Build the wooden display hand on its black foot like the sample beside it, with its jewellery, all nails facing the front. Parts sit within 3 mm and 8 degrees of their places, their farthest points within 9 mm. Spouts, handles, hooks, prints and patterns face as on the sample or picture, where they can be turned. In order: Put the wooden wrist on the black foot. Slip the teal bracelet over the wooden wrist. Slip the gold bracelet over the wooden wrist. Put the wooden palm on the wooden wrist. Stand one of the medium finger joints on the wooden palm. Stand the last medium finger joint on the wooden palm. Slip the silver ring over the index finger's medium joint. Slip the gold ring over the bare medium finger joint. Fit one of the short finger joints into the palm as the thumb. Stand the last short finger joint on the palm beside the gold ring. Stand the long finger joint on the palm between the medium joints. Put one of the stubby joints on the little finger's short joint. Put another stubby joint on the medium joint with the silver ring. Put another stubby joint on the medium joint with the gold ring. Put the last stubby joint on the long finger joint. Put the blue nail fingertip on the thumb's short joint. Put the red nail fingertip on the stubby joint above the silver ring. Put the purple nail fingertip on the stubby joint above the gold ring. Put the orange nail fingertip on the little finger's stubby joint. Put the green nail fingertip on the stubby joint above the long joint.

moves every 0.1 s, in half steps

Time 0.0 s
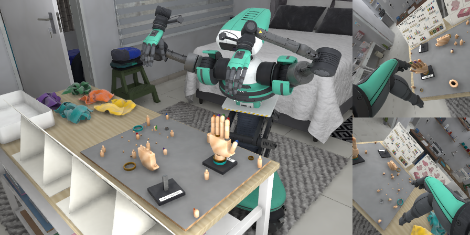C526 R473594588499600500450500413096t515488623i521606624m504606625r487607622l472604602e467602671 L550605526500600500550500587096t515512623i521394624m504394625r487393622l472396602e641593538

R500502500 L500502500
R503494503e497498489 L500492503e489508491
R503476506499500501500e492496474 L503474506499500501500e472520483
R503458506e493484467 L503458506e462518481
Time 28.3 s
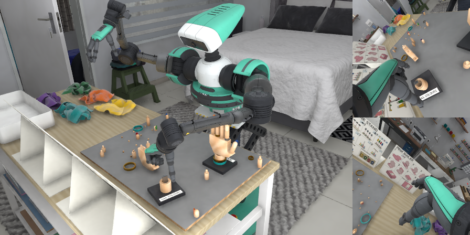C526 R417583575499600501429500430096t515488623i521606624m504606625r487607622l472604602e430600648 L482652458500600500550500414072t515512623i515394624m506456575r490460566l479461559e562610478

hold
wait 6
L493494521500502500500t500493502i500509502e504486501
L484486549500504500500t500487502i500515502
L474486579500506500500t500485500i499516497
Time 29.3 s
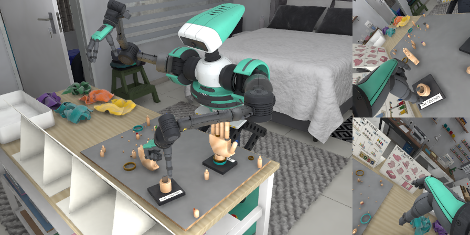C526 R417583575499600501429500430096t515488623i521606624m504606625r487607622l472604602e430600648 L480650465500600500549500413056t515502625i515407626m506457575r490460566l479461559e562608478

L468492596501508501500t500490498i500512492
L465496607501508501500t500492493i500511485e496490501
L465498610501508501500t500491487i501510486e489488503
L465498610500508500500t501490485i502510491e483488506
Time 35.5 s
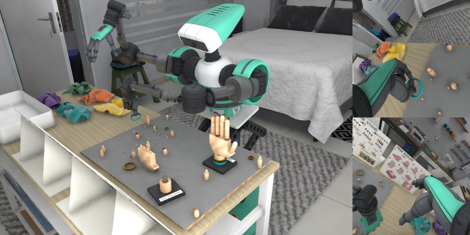C526 R417583575499600501429500430096t515488623i521606624m504606625r487607622l472604602e429600648 L440657585500600498517498401000t518462606i519448608m507456567r490460559l479460553e510615516

L512400463494500500500m500500497r500499497l500499498e510432485
L517410449493500499500e521430476
L523426429494500497500m500499498l500499499e530444465
L527442417494500497500r499499499l500499499e537454458
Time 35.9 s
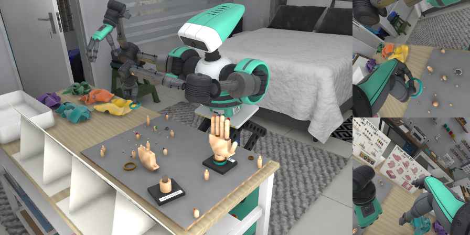C526 R417583576499600501429500430096t515488623i521606624m504606625r487607622l472604602e430599649 L444639573500600494517494402000t518462606i519448608m507456564r490459557l478459552e515602511

L533464405494500497500m500499499e547468448
L533482400493500499500r499498499e548482447
L535496396493500499500e547494448
L535506396494500497500e551500449
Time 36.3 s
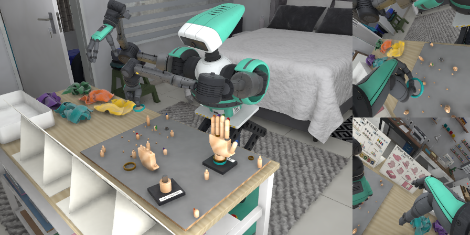C526 R417583576499600501429500430096t515488623i521606624m504606625r487607622l472604602e430600649 L451636552501599489517489402000t518462606i519448608m507455563r490457556l478458551e525598499

L536510397494500497500e550504454
L536512397493500499500e551502458
L535514398493500499500e548502464
L535512398493500499500e547502468
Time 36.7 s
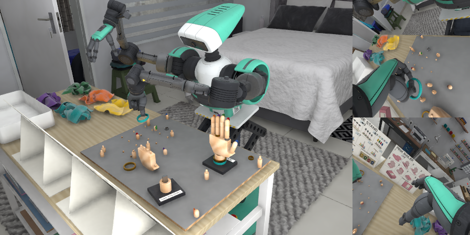C526 R417583575499600501429500430096t515488623i521606624m504606625r487607622l472604602e430599648 L458638530501599485517485403000t518462606i519448608m507455563r490457556l478458551e535600490

L533514397494500497500e545502472
L535512396493500499500e544494476
L535512396493500499500e544494479
L536512397493500499500e538498482
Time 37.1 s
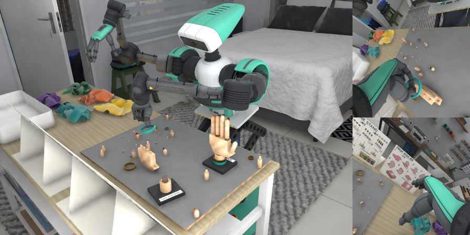C526 R417583575499600501429500430096t515488623i521606624m504606625r487607622l472604602e430599648 L465640508502598481517481403000t518462606i519448608m507455563r490457556l478458551e545600484

L535514398493500499500e535502485
L535512398493500499500
L535512398493500499500
L536512397493500499500
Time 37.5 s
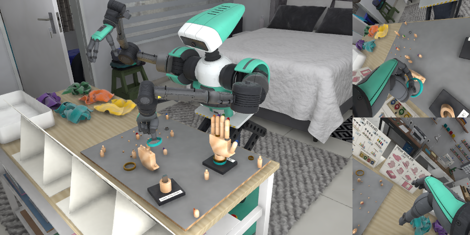C526 R417583576499600501429500430096t515488623i521606624m504606625r487607622l472604602e430599649 L473642486503597477517477404000t518462606i519448608m507455563r490457556l478458551e552602481

L535512396493500499500e520496494
L535516398493500499500
L530524411493500499500
L526536429493500499500
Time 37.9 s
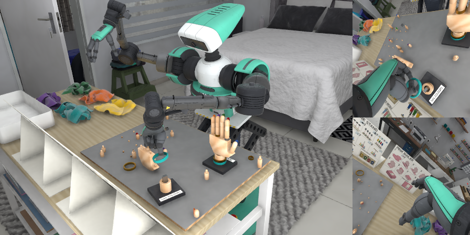C526 R417583575499600501429500430096t515488623i521606624m504606625r487607622l472604602e430599649 L479646466503596473517473405000t518462606i519448608m507455563r490457556l478458551e556603480

L516542456
L507538482
L501526496499500499500
L500516500
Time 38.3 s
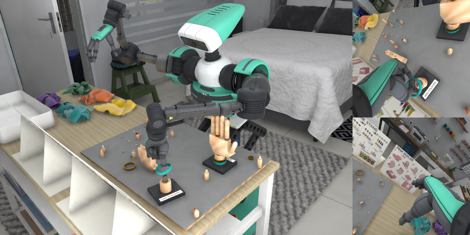C526 R417583575499600501429500430096t515488623i521606624m504606625r487607622l472604602e430599649 L481652462504596471516471406000t518462606i519448608m507455563r490457556l478458551e557606479

L499512501
L500514503
L501514501
L500512500
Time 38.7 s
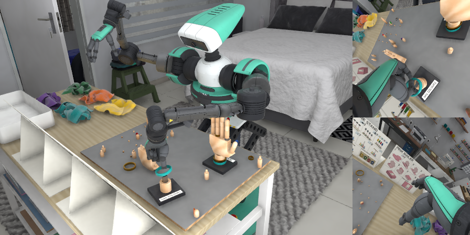C526 R417583575499600501429500430096t515488623i521606624m504606625r487607622l472604602e430599649 L481655462504596471516471406000t518462606i519448608m507455563r490457556l478458551e557607479

L500508500
hold
hold
hold
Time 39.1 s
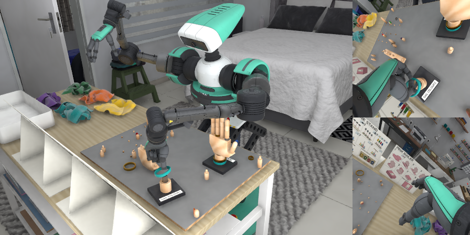C526 R417583575499600501429500430096t515488623i521606624m504606625r487607622l472604602e430599649 L481655462504596471516471406000t518462606i519448608m507455563r490457556l478458551e557607479

hold
hold
hold
hold
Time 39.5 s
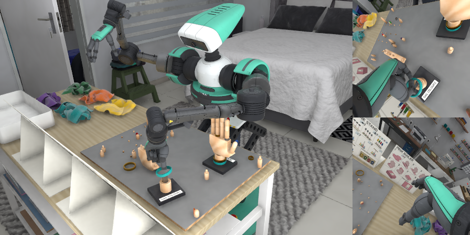C526 R417583575499600501429500430096t515488623i521606624m504606625r487607622l472604602e430599649 L481655462504596471516471406000t518462606i519448608m507455563r490457556l478458551e557607479

hold
hold
hold
hold
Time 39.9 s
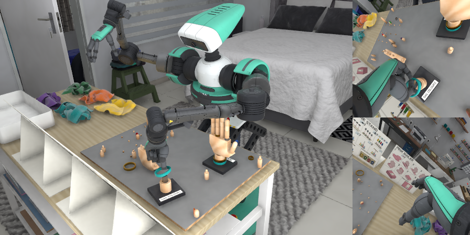C526 R417583575499600501429500430096t515488623i521606624m504606625r487607622l472604602e430599649 L481655462504596471516471406000t518462606i519448608m507455563r490457556l478458551e557607479

hold
hold
hold
hold
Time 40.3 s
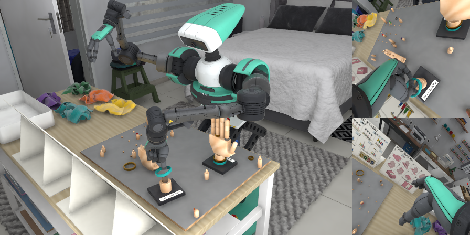C526 R417583575499600501429500430096t515488623i521606624m504606625r487607622l472604602e430599649 L481655462504596471516471406000t518462606i519448608m507455563r490457556l478458551e557607479

hold
hold
L503506503
L504512504
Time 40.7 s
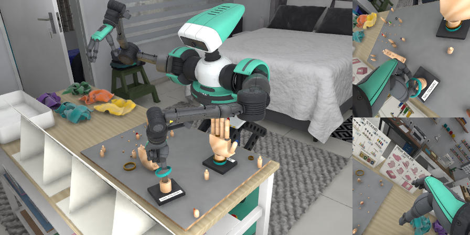C526 R417583575499600501429500430096t515488623i521606624m504606625r487607622l472604602e430599649 L481656462504596471516471406000t518462606i519448608m507455563r490457556l478458551e557607479

L504516504497500500500
L504516504
L503518506
L501520504e506498500
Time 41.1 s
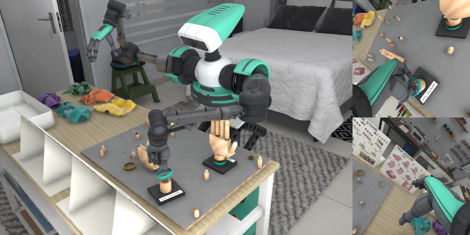C526 R417583575499600501429500430096t515488623i521606624m504606625r487607622l472604602e430599649 L482659463504595470516470406000t518462606i519448608m507455563r490457556l478458551e558609478

L500518503
L500512503
hold
hold
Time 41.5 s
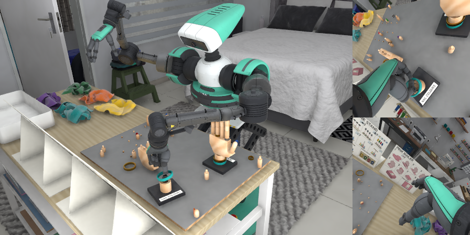C526 R417583575499600501429500430096t515488623i521606624m504606625r487607622l472604602e430599649 L482661464504595470516470406000t518462606i519448608m507455563r490457556l478458551e558609478

hold
hold
Lt501495497i501505496
Lt500500498i500499498m500501504r500501504l500500502
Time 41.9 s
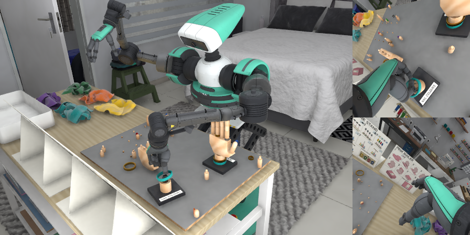C526 R417583575499600501429500430096t515488623i521606624m504606625r487607622l472604602e430599649 L482661464504595470516470406000t518462606i519448608m507455563r490457556l478458551e558609478

Lt500506500i499491500m500501509r501504505l501502504
Lt500509502i498489500m500499508r500502508l501502505
Lt500508502i498490500m500500506r500501506l500501504
Lt500504500i499495500m500500502
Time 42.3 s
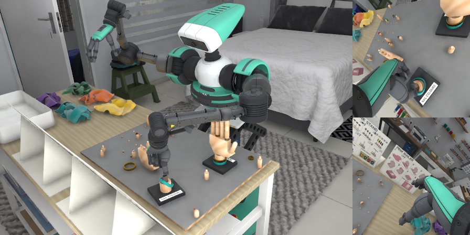C526 R417583576499600501429500430096t515488623i521606624m504606625r487607622l472604602e430599649 L482661464504595470516470406009t518469607i518436607m507456573r490460564l478460557e558609478

Li500499500m500500502r500500502l500500502
Lm500500502
Lr500500501
L499502501l500500501
L499500501504500501500
L500496503511500503500
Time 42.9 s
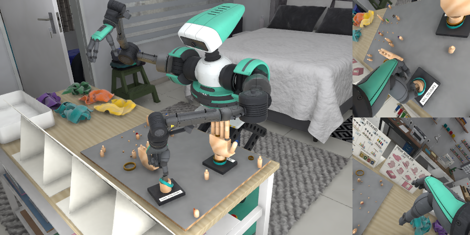C526 R417583576499600501429500430096t515488623i521606624m504606625r487607622l472604602e430599649 L481661464504596471516471406010t518470606i518436607m507456575r490460566l478460559e558609478

L501492501520500503500l501501501
L501488501527500504500
L499488501527500504500
hold
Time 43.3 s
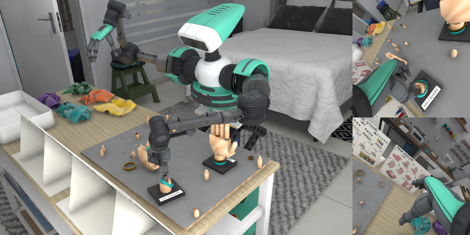C526 R417583575499600501429500430096t515488623i521606624m504606625r487607622l472604602e430599649 L481658465501599487517487402010t518470606i518436607m507456575r490460566l479461560e556611479

L501500501506500500500
L501502501
hold
L500494500497498500500t500495500i500505500
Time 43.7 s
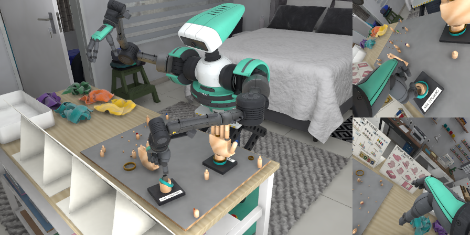C526 R417583576499600501429500430096t515488623i521606624m504606625r487607622l472604602e430599649 L481658465501599490517490402010t518470606i518436607m507456575r490460566l479461560e556611479

L500476500496492499500
L497458494492484497500i501505500
L492452480489476494500i501504500
L486468463486472494500t500499500i500503500e479468507
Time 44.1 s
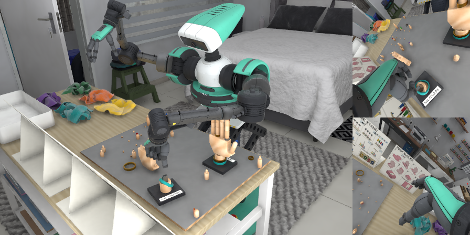C526 R417583575499600501429500430096t515488623i521606624m504606625r487607622l472604602e430599648 L481652464503599486524485404002t518466606i518441608m507456575r490460566l479461560e556608479

L482502450484470493500t500498500
L485530453484472496500t500501500
L490546473486476497500t500499499i500503499m500500499r500500499l500500499
L496546490489484497500t500500501i500500501r500499500l500499500
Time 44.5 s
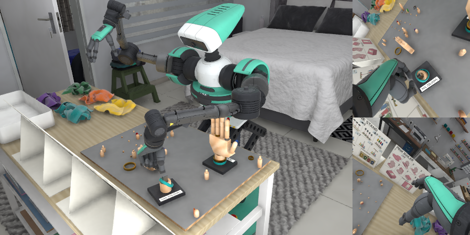C526 R416583575499600501429500430096t515488623i521606624m504606625r487607622l472604602e430600648 L478653455511597477543475413000t518465606i519443608m507456575r490460566l479461560e553607480

L500536500493490499500t500499500i500501500r500499500l500499500
L501526501t500497499i500502499m500500499r500500499l500500499
L501524501t500498500i500499500m499500501r500501500l500501500
L501524501
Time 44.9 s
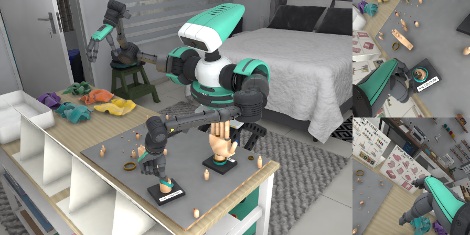C526 R417583576499600501429500430096t515488623i521606624m504606625r487607622l472604602e430599648 L478660454514596474548471417000t518463606i519445607m506456573r490460565l478461559e554609480

L504524501m500500501r500500501
L503522503
L501518501
L500516500
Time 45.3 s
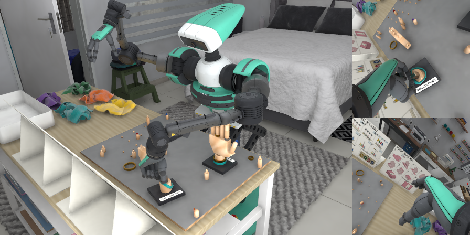C526 R417583576499600501429500430096t515488623i521606624m504606625r487607622l472604602e430599648 L478664454514596474548471417000t518462606i519444607m506456574r490460566l478461559e555611479

L497516497
L497516494
L496516493i499497503
L497516491i499496504
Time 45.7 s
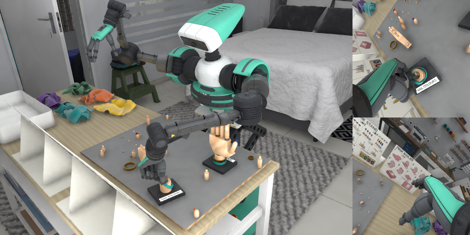C526 R417583576499600501429500430096t515488623i521606624m504606625r487607622l472604602e430600649 L477665454513596474548471417000t518462606i519446605m506456574r490460566l478461559e553612480

L497520491i499495505
L499516493i498494505e494494503
L501504493i498494505
L506488497i498495504
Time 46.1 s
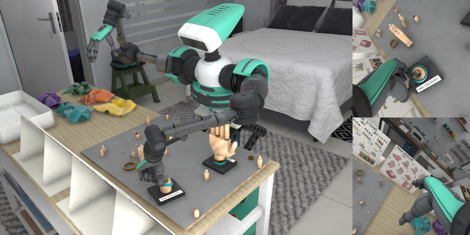C526 R416583575499600501429500430096t515488623i521606624m504606625r487607622l472604602e430600649 L476666453514596475548471417000t518462606i518442609m507456574r490460566l478461559e552611480

L506478503
L504472504
L504474504i500501499
L501480501i501503498
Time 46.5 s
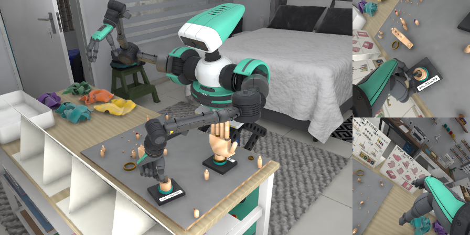C526 R417583576499600501429500430096t515488623i521606624m504606625r487607622l472604602e430599648 L477660453514596474548471417000t518462606i518439611m507456574r490460566l478461559e553609480

Li501504497
L500498500
hold
hold
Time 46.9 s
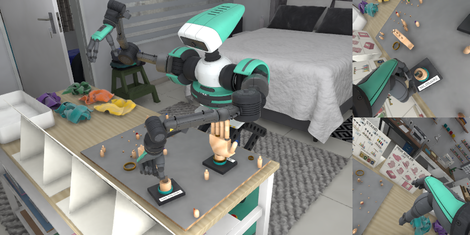C526 R417583575499600501429500430096t515488623i521606624m504606625r487607622l472604602e430599648 L477659453514596474548471417000t518462606i519443608m507456574r490460566l478461559e553608480

L499478504500492503500t500506500i499495500
L491458511501484507500t500508501i499493499
L471458531503474511500i499494500
L453476552504468513500t500503500e510484499
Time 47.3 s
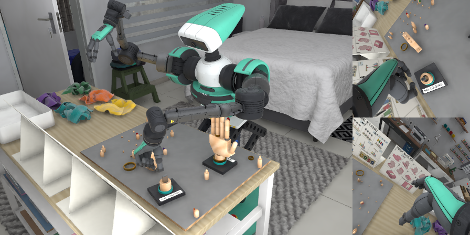C526 R417583575499600501429500430096t515488623i521606624m504606625r487607622l472604602e430599648 L473652458512597477560475424009t517470607i518437608m507456574r490460566l478461559e555606480

L443494565504464513500i500499500e504490499
L440504567507462513500e503494500
L440508567507462513500e499494501
L440508567507462513500e491494503
